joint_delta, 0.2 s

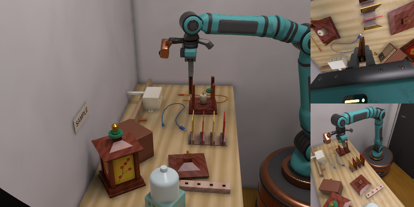R joints -2 6 76 0 98 16, 708 21 1117, 0 0 -100, 24 97 0, 16. Camera 984 1448 1723, -7 -88 -46, -99 10 -5

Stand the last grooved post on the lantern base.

R563488501500511432484
